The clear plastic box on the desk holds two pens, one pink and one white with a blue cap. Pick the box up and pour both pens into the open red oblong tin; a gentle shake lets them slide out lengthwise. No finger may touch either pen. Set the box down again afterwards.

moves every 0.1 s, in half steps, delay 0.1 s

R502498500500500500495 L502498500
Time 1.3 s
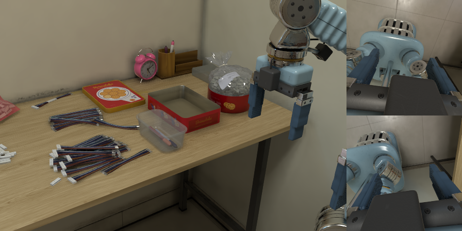C527 R552588412500600500444500583094e620571411 L568588344500600500444500583094e635571329

R491500514
R472506537502500502487
R455514562 L502496500
R442520577502500502491
R436522585504500502500e449494526
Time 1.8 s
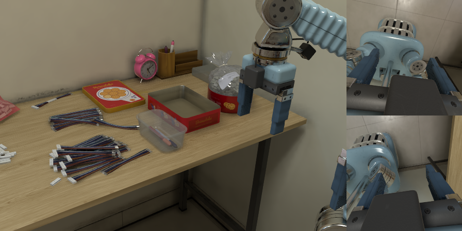C527 R545590421499600501444499583074e616570414 L568588344500600500444500583094e635571329

R434524587504500502491e445496523
R434526587504500502500
R434530587504500504490
R434532587506500504500
R436534585506500504489
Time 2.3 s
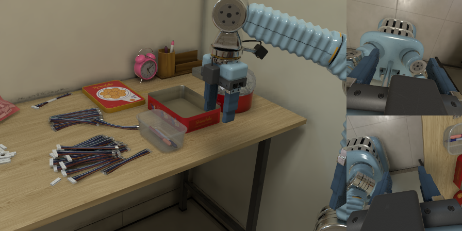C527 R527598443498600503444496583053e602569422 L568588344500600500444500583094e635571329

R436536585506500504500
R436538583
R442538575506500504500
R451534564
R470522543
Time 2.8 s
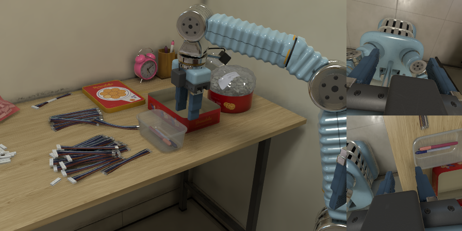C527 R511608464496600507444492582042e585572430 L568588344500600500444500583094e635571329

R487510519502500502500
R500498504
hold
hold
hold
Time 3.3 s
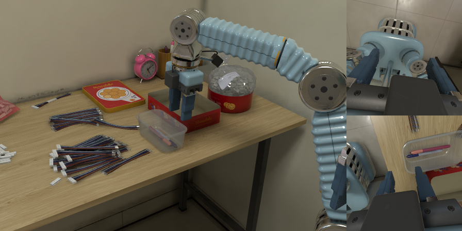C527 R508611468495600507444491582042e581573432 L568588344500600500444500583094e635571329

hold
R504492498
hold
hold
hold
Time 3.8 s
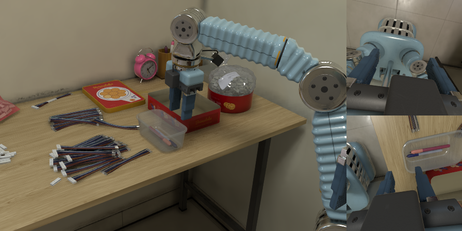C527 R508610468495600508444491582042e582573432 L568588344500600500444500583094e635571329

R498528502500500500491
R496560504500500500486
R496576504
R498570504
R500560504
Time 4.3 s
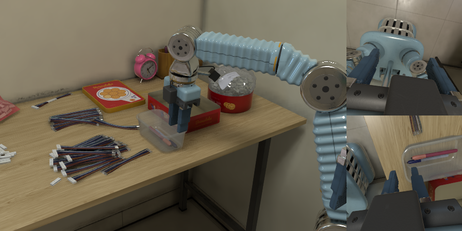C527 R507623468495600507444491582028e583573432 L568588344500600500444500583094e635571329

R500544504
R502522502
R502504500500500500497
R502496500500500500497
R502496500500498502475
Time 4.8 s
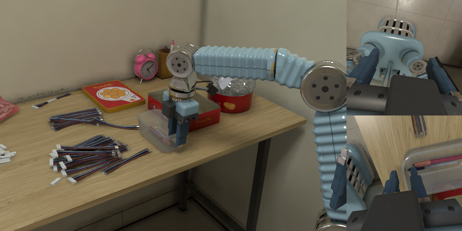C527 R506631469495600507444491582025e583573432 L568588344500600500444500583094e635571329

hold
R502496498500500500500
hold
hold
hold
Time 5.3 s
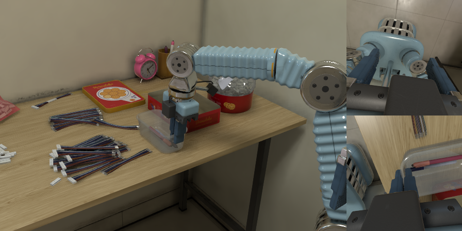C527 R506631469495600507443491582006e583573432 L568588344500600500444500583094e635571329

R502480500
R502464500
R504448500
R504446500
R502462500
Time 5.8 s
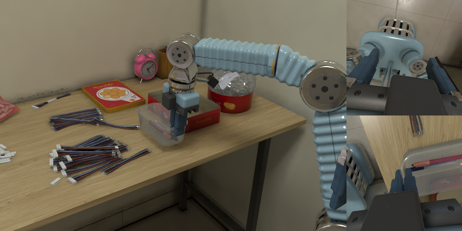C527 R507624469495600507443491582006e582573432 L568588344500600500444500583094e635571329

R502484500502500500500
hold
hold
R504480494498510500500
R507466488496520500500
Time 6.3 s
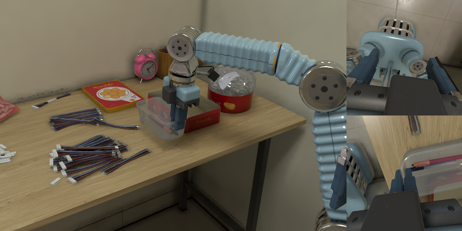C527 R507621469495600508443491582006e582573432 L568588344500600500444500583094e635571329

R509458484494530498500
R511458483492534498500
R513460485490538498500
R515464485490538498500
R515468487488538497500
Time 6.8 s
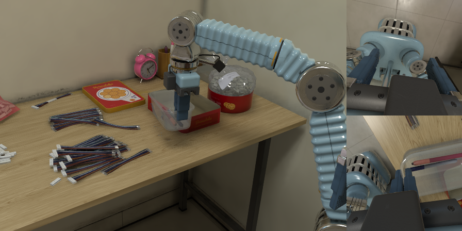C527 R509611465499600502470498595006e580574433 L568588344500600500444500583094e635571329

R515472489488538497500
R516476491488538499500
R516480493488536499500
R514482495486536501500
R512486499486536501500
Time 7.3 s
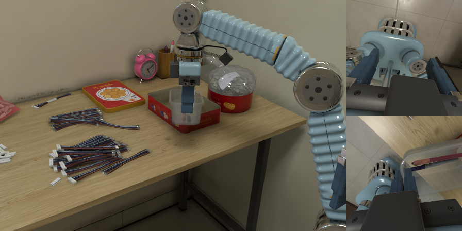C527 R512605463499600491504510599006e580574433 L568588344500600500444500583094e635571329

R512486501486536501500
R510486504488536503500
R508488508488536505500
R505488512486536505500
R503486518486536507500
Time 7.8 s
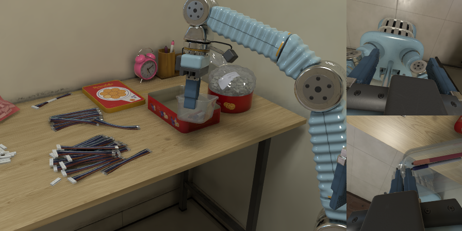C527 R514603464491597479535522591006e581574434 L568588344500600500444500583094e635571329

R501484522486536507500
R501480526486536509500
R499480530488536509500
R496478534487536511500
R494478538487536511500
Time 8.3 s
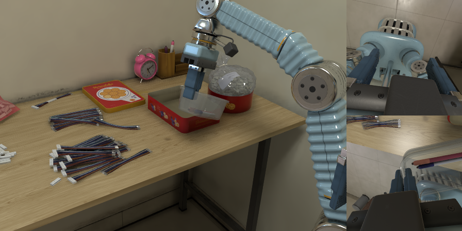C527 R513599470476593472560537571006e581574435 L568588344500600500444500583094e635571329

R492476542489536514500
R492476544491534516500
R492476548491534516500
R492478550491536516500
R489478554491536516500
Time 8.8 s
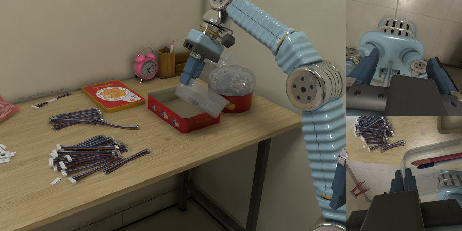C527 R511594482456586474573551545006e580575438 L568588344500600500444500583094e635571329

R489476554493536518500
R489478556493536518500
R489478556495536518500
R489480558497536518500
R489482558497536520500
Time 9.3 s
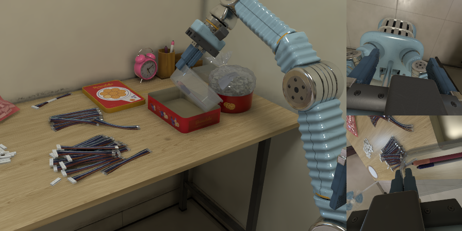C527 R507589496437576486574565518006e579577440 L568588344500600500444500583094e635571329

R489484558497536520500
R491484560499536520500
R491486558501534518500
R491488558503534518500
R491488558505536520500
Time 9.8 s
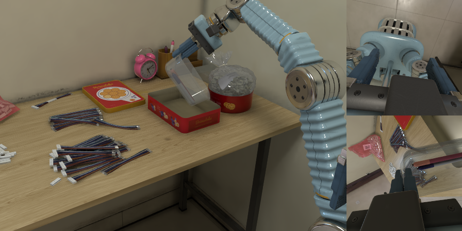C527 R504586512424564507564577494006e580576440 L568588344500600500444500583094e635571329

R493490556505536520500
R495490554505536518500
R495492552507536518500
R498492550509534518500
R500492546509534518500
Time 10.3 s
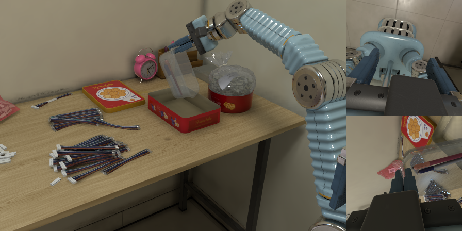C527 R502585526420549534545587481006e583574437 L568588344500600500444500583094e635571329

R500496544509534516500e501494484
R500496540511534517500
R504496538515534517500
R505496530515534519500
R509498526517532517500
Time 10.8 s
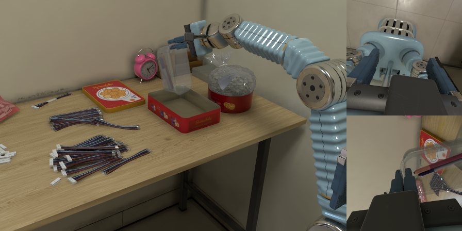C527 R502585538428532562525595479006e584573433 L568588344500600500444500583094e635571329

R511496519517530517500
R512494509517524515500
R512496499515518513500
R512498497514514509500
R516496491515510511500
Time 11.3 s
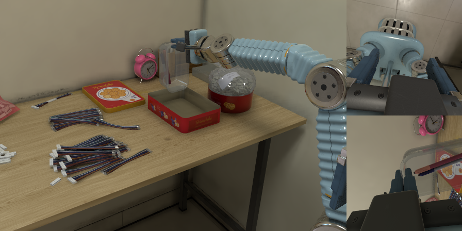C527 R504585541441513580508599489006e588572432 L568588344500600500444500583094e635571329

R525496477521506515500
R528494463527500519500
R526496463527500519500
R520498467523500517500
R517496473
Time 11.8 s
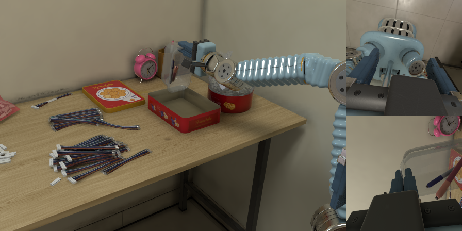C527 R510585535444489582494599509006e600572435 L569588344500600500444500583094e635571329

hold
R500494506
R489498515
R498498500 L502498500
R513494485
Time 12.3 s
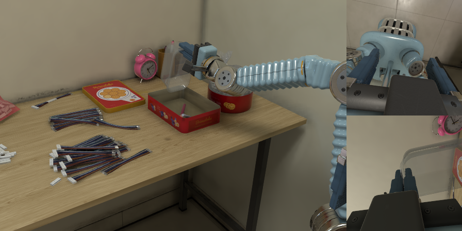C527 R510585534444485582491599512006e601572436 L568588344500600500444500583094e635571329

R515494487
hold
hold
R502496498
R500496500
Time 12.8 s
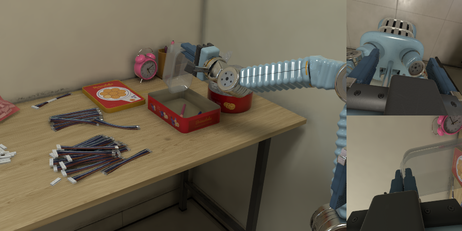C527 R511585532444485582491599512006e604572435 L568588344500600500444500583094e635571329

R496496506
R494496510
R498496506502498500500
R502496500
hold
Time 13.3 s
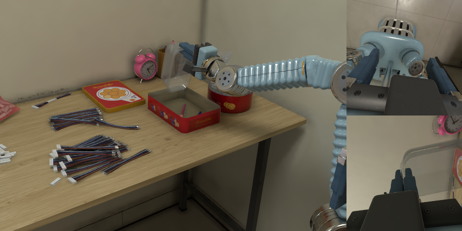C527 R510585533444484581491599513006e602572436 L568588344500600500444500583094e635571329

hold
R495494512490502496500
R487494525481502489500
R478496537473502483500
R476498539471500481500
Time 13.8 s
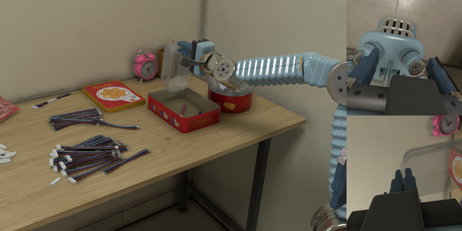C527 R508585537444495583497600504006e600572435 L569588344500600500444500583094e635571329

R479498525477496485500
R488494507486492489500
R494492500490490492500
R494492500490490494500
R492496500488488491500e461504488
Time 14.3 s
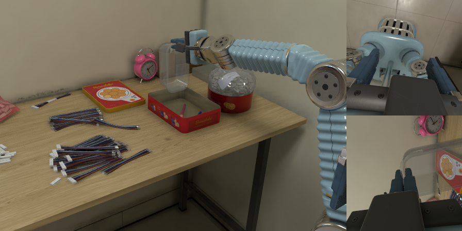C527 R504585542440515579509599488006e588572432 L569588344500600500444500583094e635571329

R492496492485480487500
R495496484483474483500
R495494474485470483500
R500496468487468483500
R500496462487466483500
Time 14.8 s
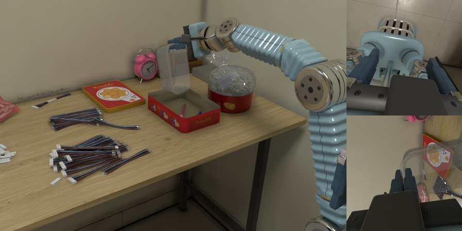C527 R501585537429533562525594478006e583573432 L568588344500600500444500583094e635571329

R502496458487464483500
R504496454489466483500
R506496450491464484500
R508498448493464482500
R508502448493464482500
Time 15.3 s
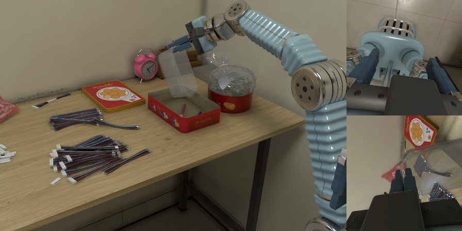C527 R502585526420550533546586480006e582574435 L569588344500600500444500583094e635571329

R511502444495464482500
R511502442497464482500
R511502442497464482500
R513504441497464480500
R515506441499464482500
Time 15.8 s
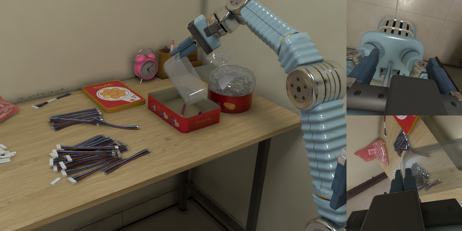C527 R504586511424565506564576495006e580576439 L568588344500600500444500583094e635571329

R513508441501464482500
R515510441503464482500
R515510441503464480500
R515510439503464482500
R515514441505464482500
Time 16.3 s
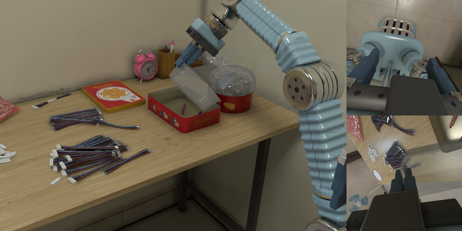C527 R507590496438577485575564518006e579577440 L569588344500600500444500583094e635571329

R515514443507464482500
R515516445507464482500
R515516447509464484500
R516516449509462484500
R514516451511464485500
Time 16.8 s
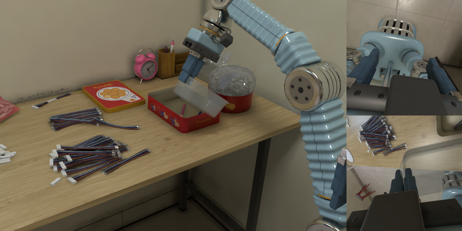C527 R511595481456586473573551546006e579576438 L568588344500600500444500583094e635571329

R512516455511464485500
R512516455513464487500
R512516461513464489500
R510512462513464489500
R508510468515464489500
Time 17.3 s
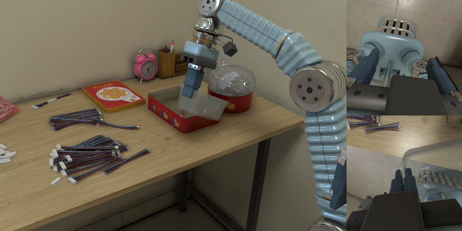C527 R513600470477593472558536573006e580574434 L568588344500600500444500583094e635571329

R505510472514464491500
R505510476514464493500
R503508482514464493500
R499506486514462495500
R496504490514462497500
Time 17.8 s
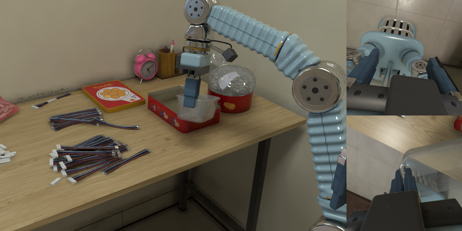C527 R514603464492598480533522592006e580574433 L568588344500600500444500583094e635571329

R496504494514464497500
R494506498514464497500
R492508502514462499500
R490510504514462501500
R490512506514462501500
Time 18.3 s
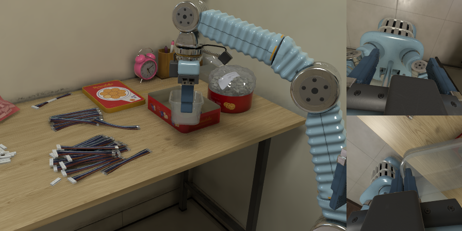C527 R511606463500600491500509600006e578574433 L568588344500600500444500583094e635571329

R490516508514464503500
R490520510512462503500
R491522514512462503500
R489528515512462505500
R491534516510462504500
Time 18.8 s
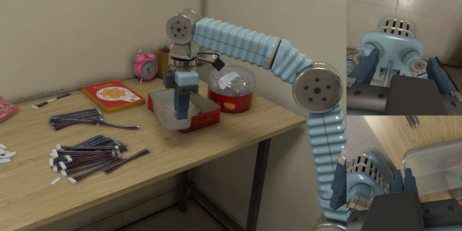C527 R508612466499600502467498594006e579574433 L568588344500600500444500583094e635571329

R493540516510464504500e509494486
R495546514508472504500
R498548510506482504500
R500544504
R502538500
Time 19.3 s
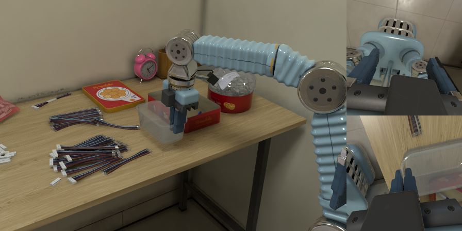C527 R506624469495600507444491582006e581573430 L568588344500600500444500583094e635571329

R502526498
R502516498
R504506500
hold
R502496500
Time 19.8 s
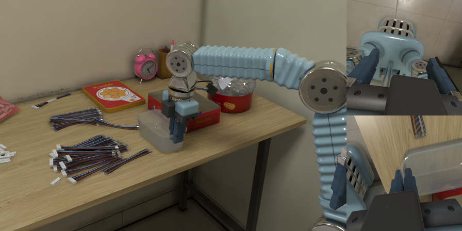C527 R506631469495600507444491582006e582573430 L568588344500600500444500583094e635571329

hold
R502496500500498500526
hold
hold
hold
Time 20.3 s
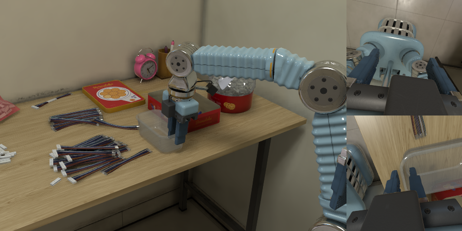C527 R506630469495600507444491582029e582573430 L568588344500600500444500583094e635571329

hold
hold
R502488498500500500506
R504464496
R506438494500500500526
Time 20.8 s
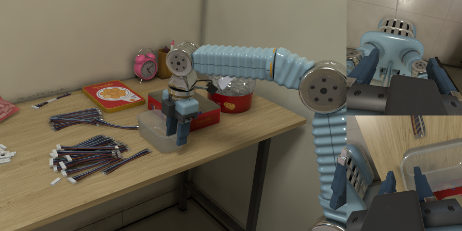C527 R506629469495600507444491582038e582573430 L568588344500600500444500583094e635571329

R512416491
R521408483500500500540
R533410476500500500530
R541422472
R539446474
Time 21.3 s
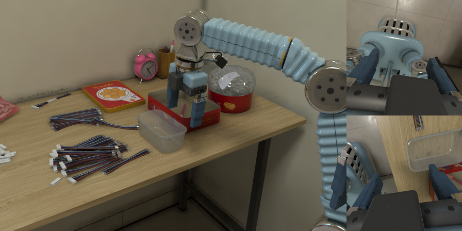C527 R511608465495600507444491582094e584572428 L568588344500600500444500583094e635571329

R531468479
R517486489
hold
R502498500
hold
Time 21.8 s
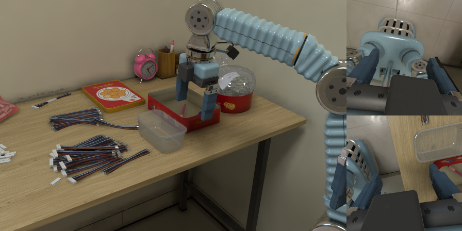C527 R516603461495600507444491582094e588570425 L568588344500600500444500583094e635571329

hold
hold
hold
hold
hold
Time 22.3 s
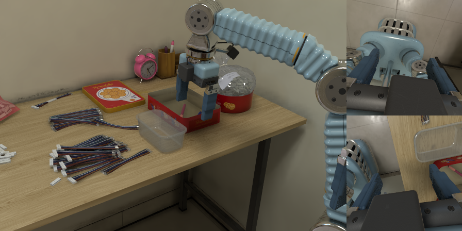C527 R516603462495600507444491582094e588570425 L568588344500600500444500583094e635571329

hold
hold
hold
hold
hold
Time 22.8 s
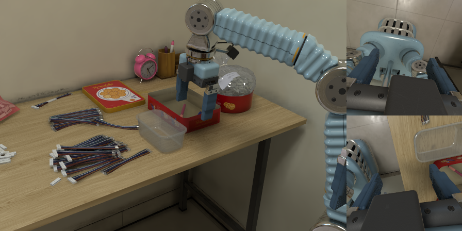C527 R516603462495600507444491582094e588570425 L568588344500600500444500583094e635571329

hold
hold
hold
hold
hold
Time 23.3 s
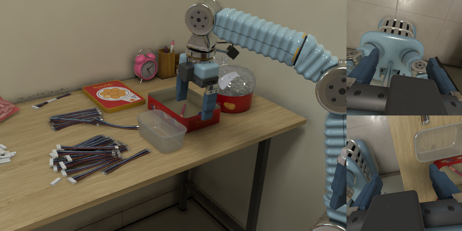C527 R516603462495600507444491582094e588570425 L568588344500600500444500583094e635571329

done
